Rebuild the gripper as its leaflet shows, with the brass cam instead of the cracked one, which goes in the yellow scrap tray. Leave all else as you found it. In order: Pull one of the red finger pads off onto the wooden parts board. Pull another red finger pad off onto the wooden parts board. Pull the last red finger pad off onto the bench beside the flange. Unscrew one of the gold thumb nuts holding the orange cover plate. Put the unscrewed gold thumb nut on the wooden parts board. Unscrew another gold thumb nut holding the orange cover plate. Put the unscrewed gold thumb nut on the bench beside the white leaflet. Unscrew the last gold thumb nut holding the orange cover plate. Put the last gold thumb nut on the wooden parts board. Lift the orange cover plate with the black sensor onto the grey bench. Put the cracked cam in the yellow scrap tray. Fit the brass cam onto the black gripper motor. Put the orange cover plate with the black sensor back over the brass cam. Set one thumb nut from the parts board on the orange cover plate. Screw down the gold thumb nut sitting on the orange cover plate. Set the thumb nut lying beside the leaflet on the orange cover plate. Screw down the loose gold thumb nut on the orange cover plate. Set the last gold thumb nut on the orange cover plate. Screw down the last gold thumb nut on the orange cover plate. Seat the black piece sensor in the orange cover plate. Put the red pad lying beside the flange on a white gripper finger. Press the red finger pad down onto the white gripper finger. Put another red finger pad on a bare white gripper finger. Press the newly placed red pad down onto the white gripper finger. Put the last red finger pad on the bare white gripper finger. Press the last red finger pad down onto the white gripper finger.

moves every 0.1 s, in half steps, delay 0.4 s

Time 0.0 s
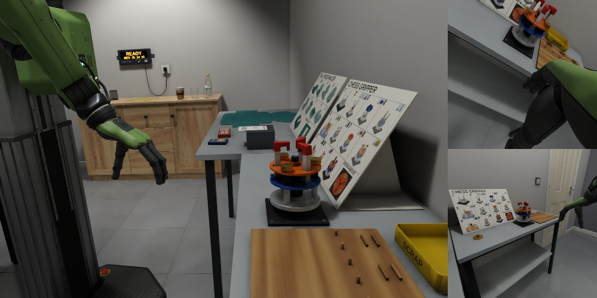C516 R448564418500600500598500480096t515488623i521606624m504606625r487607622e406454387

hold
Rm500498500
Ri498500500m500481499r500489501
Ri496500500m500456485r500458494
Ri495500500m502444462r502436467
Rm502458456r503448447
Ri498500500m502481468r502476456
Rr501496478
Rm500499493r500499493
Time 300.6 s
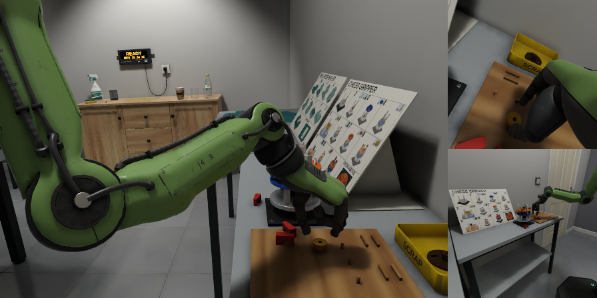C516 R539577375502599510597500476019t515523624i515571626m506543574r490540566e458539327

R500518500500496500500
R500512500
R500506500
hold
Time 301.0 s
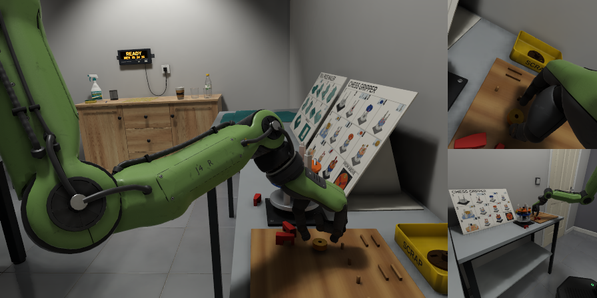C516 R539581375502599510598500479019t515523624i515571626m506543574r490540566e457539327

hold
hold
Rt500505500i500494500
hold
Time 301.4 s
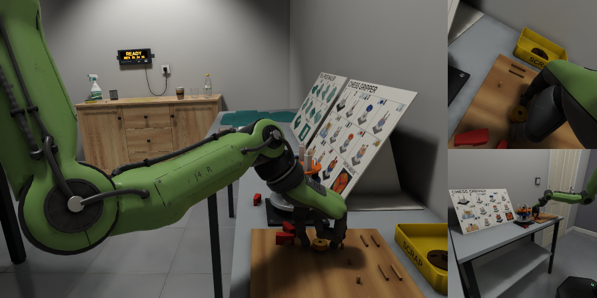C516 R539583375502599510598500481019t515523624i515571626m506543574r490540566e456539327

Rt500505500i500494500
Rt500505500i500493500
Ri500495500
Rt500502499i500496498
Rt501507498i501492497m500500498r500500499
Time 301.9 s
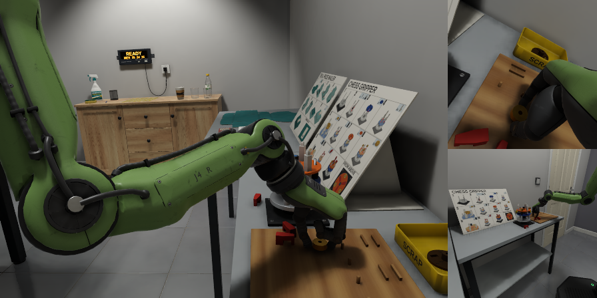C516 R539583375502599510598500481012t515527624i515566626m506543574r490540566e456539327

Rt501511497i502488496m500500497r500500497
Rt501513497
Rm500500497r500500497
R500496500m500500497r500500497
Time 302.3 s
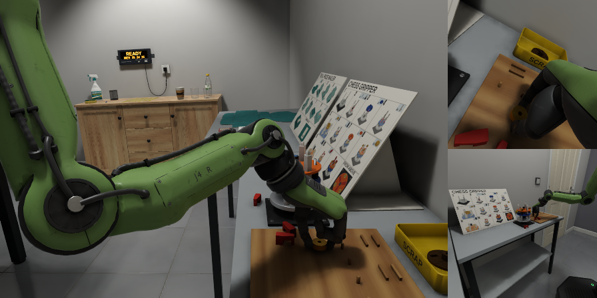C516 R539583375502599510598500481011t515528625i515564626m506543575r490540566e456539327

R500488500500502500500m500500497
R500472502500506500500m500500497r500500497
R500450504500510500500
R503430512500512500500m500500497r500501497
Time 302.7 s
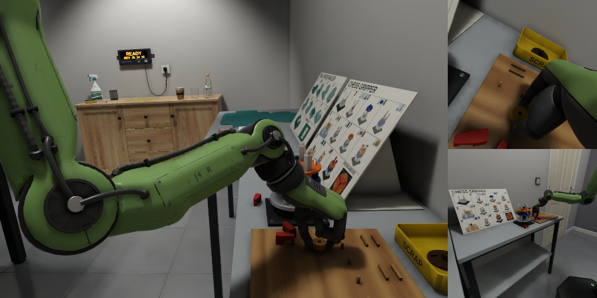C516 R539583375502599510598500481009t515529624i515563625m507544571r490540562e456539327

R506412527502510502500
R509408545500500500500m500500497r500501498
R511414561498486500500
R514424573498476500500m500501498r500501499
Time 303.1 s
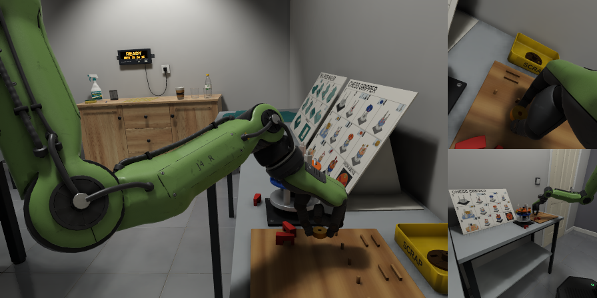C516 R539576375503599510597500476009t515529624i515563625m507544568r490540559e458539327

R516428581500472500500
R516432585500472500500
R516434585500472500500
R518450586500470500500
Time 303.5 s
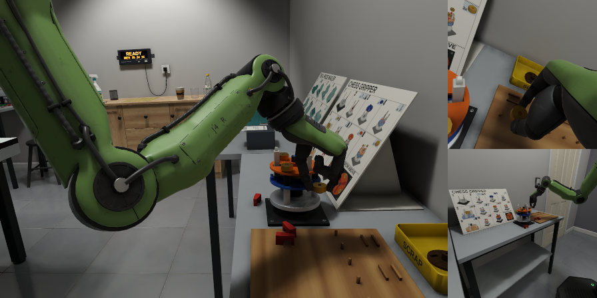C516 R541557386502599510598500479009t515529624i515563625m507544565r490542557e465538336

R516478583500470500500
R513512565500476500500
R507544537502486500500
R501556514502494498500
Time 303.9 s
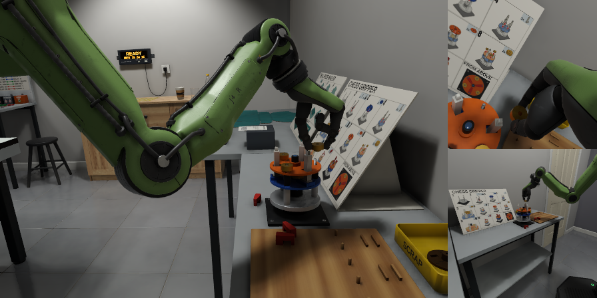C516 R545543403500599510600500500010t515529624i515563625m507545564r490542556e473536354

R498546504
R498524500500498500500
R500510500500500500500
hold
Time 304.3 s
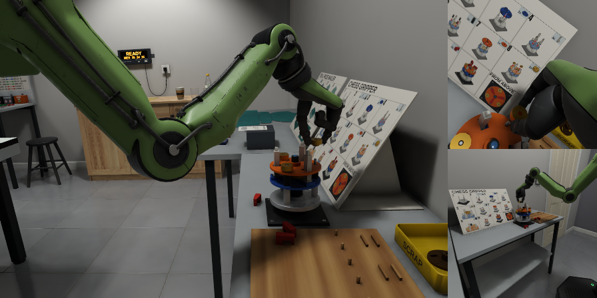C516 R547548415498599510599500515010t515529624i515563625m507545564r490542556e474534365

R500500500
hold
R500502500
R500506500498498500500
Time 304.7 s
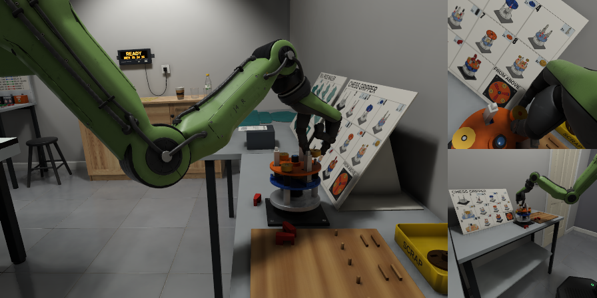C516 R547553415498599510599500515010t515529624i515563625m507545564r490542556e472536364

R500510500
R500512500
R500510500
R500508500
R500506500
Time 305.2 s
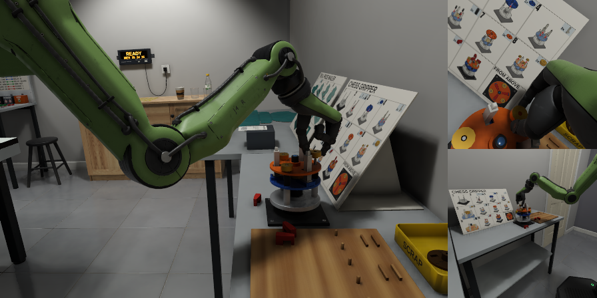C516 R547553415499599510599500516010t515529624i515563625m507545564r490542556e472536363

hold
hold
hold
R500500500t500506499i501494499
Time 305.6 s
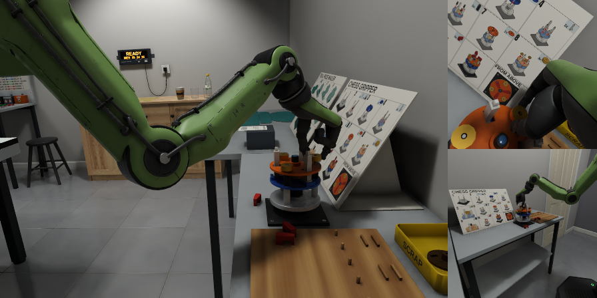C516 R548555415498600510599500516010t515529624i515563625m507545564r490542556e471536363

Rt500499500i500499500
Rt500498500i500501500
R500496500498500502500t500497500i500503500
R500482500t500497500i500504500
R500470502500500500500t500493500i500508500m500500502r500499502
R500464500t500486500i500515500m500499505r500499505
R500462500500502500500t500481500i500520500m500500506r500499505
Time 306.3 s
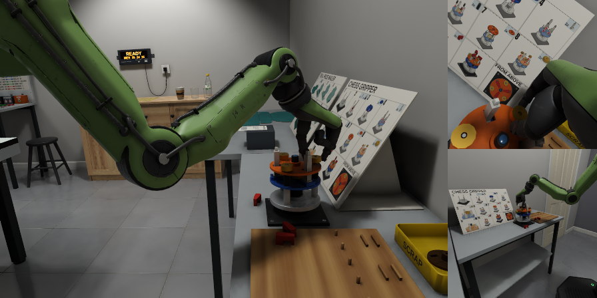C516 R548556415498600510599500516013t515527625i515565626m507545564r490542556e471536363

R498466500498500502500m499500506r500499506
R494472500494498506500m499500506r500499505
R494482500487494511500
R494492500481488517500r500500502
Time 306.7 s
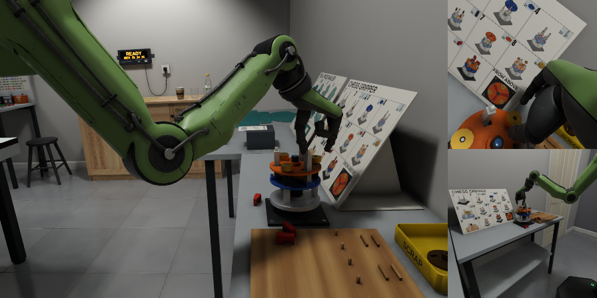C516 R548550415498600509599500516028t515517625i515576626m507544567r490541560e473535364

R492500499478486520500
R492504499480486523500
R492508497483486519500
R492512497487488515500
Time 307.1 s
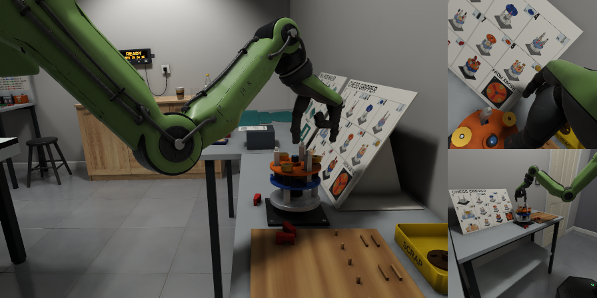C516 R546545414492600503598507519046t515505625i515588626m506544574r490540565e476532367

R494522498491492509500
R498530500
R500534500
R500530500
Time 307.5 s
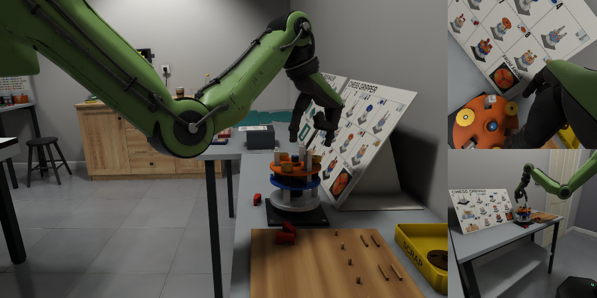C516 R544546413478597488593524527046t515505625i515588626m506544574r490540566e481528372

R500520500
R498508502500500500500
R500500502
hold
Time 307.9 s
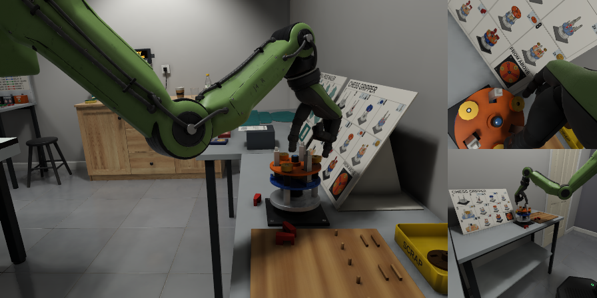C516 R544553413476596485592528528046t515505625i515588626m506544574r490540566e480529372

R500498498
R493500487500506500500
R486500477500510500500
R478500478500508500500
R473500486
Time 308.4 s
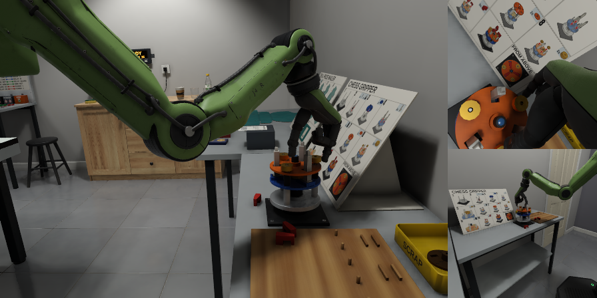C516 R544554413476596485592528528046t515505625i515588626m506544574r490540566e479529372

R470500494500498500500i500498500
R472500502500492500500i500495500
R475500512500488500500i501494500
R480500523500484502500i503493501
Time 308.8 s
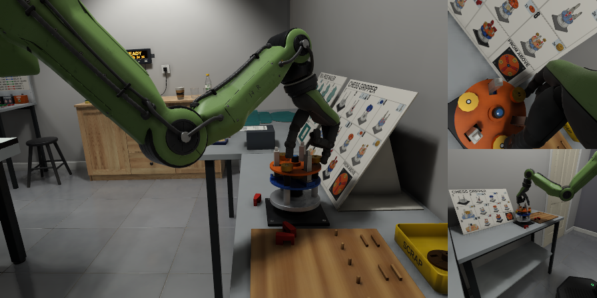C516 R541554410475596486593527524047t515505625i515590626m506544574r490540566e478531369

R490500531500482502500i504494501
R499502538500484500500i504499500
R514504533500488500500i503504500
R524504522i502508500
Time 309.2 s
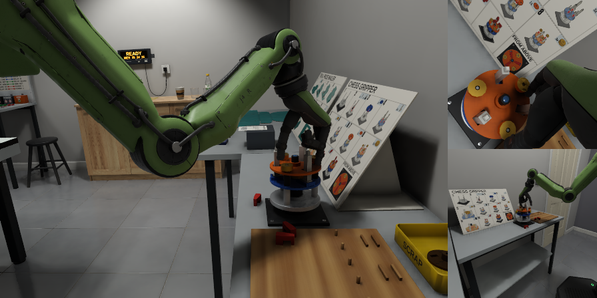C516 R536554408476596485592527527047t515505625i512591625m506544574r490540566e474533368

R527502508500502502500i501510500
R528500500500508500500i500511500
R525500490500510500500i499511500
R522500480500514500500i499509499
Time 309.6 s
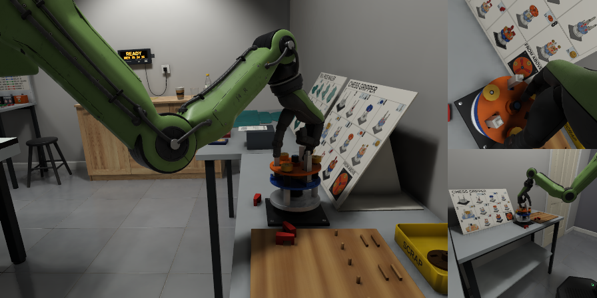C516 R536554414478596483589527537041t515505625i517579625m506544574r490540566e475532373

R510500473500516500500i498504499
R498500474500514500500i497499500
R485500481500508500500i497496501
R479500488500504500500i498495501
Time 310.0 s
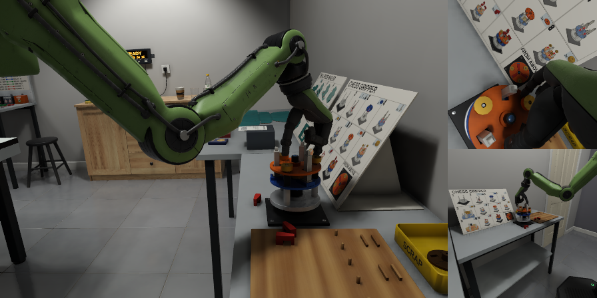C516 R541554415477596484590528533046t515505625i519590626m506544574r490540566e477530373

R474500494500498500500i500494500
R474500500500494500500i501494500
R475500512500488500500i502493500
R478498522500484500500i503493501
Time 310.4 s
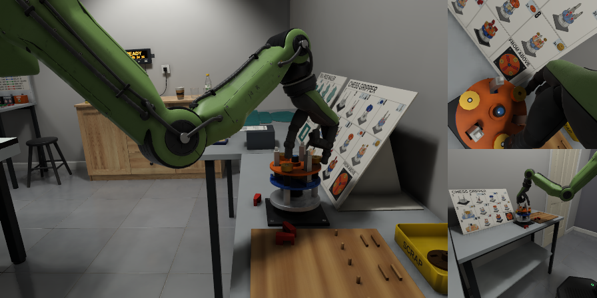C516 R540554409475596486593527524048t515505625i514593625m506544574r490540566e477532369

R490500531500482500500i504494501
R501502536500484502500i504500501
R514502531500488502500i503504500
R525502520i502507500
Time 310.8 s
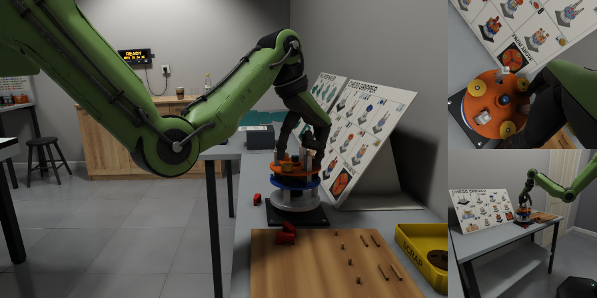C516 R536554408476596485592527527047t515505625i512590625m506544574r490540566e474533368

R527502508500502500500i501509500
R528502500500506500500i499511500
R525502490500510500500i499511500
R522500480500514498500i498510499
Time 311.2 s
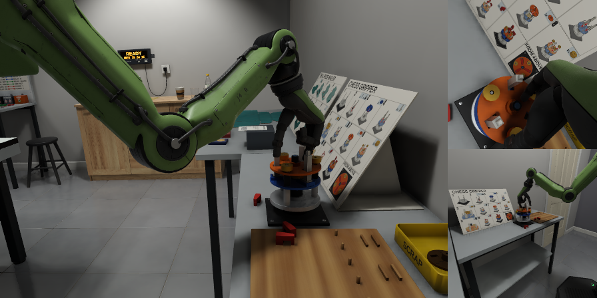C516 R536553414477596483589528536042t515505625i517580626m506544574r490540566e474532372

R510500473500516500500
R498500474500514500500i497500499
R485498481500510500500i497496500
R479498486i498495501
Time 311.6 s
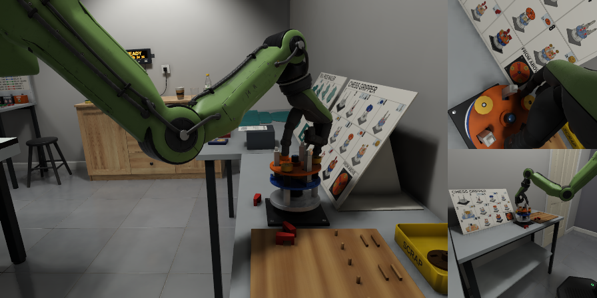C516 R540554415477596484590528533046t515505625i519589626m506544574r490540566e477530373

R474500494500498500500i500494501
R474500500500492500500i501494501
R477500510500488500500i501495500
R482500521500484502500i502494501
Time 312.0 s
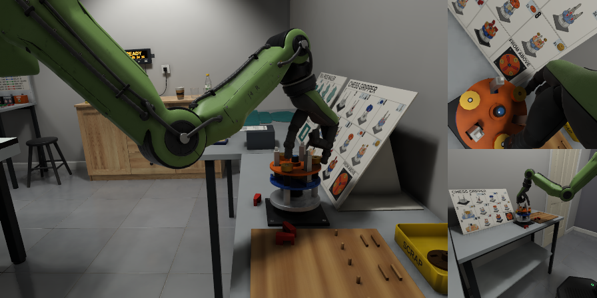C516 R541554410475596486593527524049t515505625i515594625m506544574r490540566e477531369

R492500529500484502500i503496500
R504502532500486500500i504501500
R514502527500490500500i503505500
R522502522i502508500
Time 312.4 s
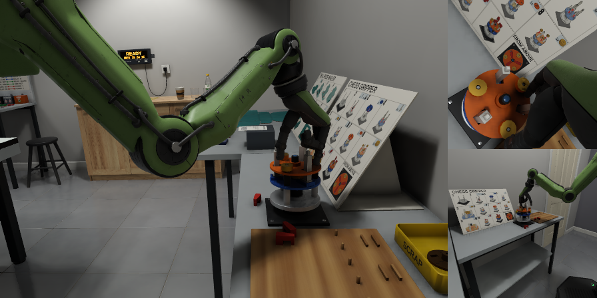C516 R536554408476596485592527527046t515505625i512589625m506544574r490540566e474533368

R527502512500500500500i500510500
R530502502500506500500i499512500
R527502490500512500500i499512500
R522500480500514500500i498509499
